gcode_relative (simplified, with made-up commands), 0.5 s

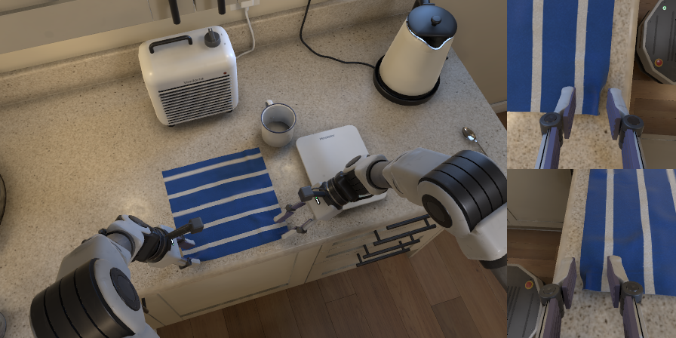R 565 54 35, -8 78 -62, 99 10 0, 32. L 565 279 36, 1 -41 -91, -100 -4 0, 32. Camera 262 216 992, 43 -12 -89, -28 -96 0

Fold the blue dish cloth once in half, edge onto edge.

T1 G91 G1 X81.3 Y1.2 Z24.8 A-2.8 B-0.1 C-5.9 S15.7
T2 G91 G1 X82.9 Y4.5 Z24.5 A-3.1 B-0.1 C-2.1 S15.9
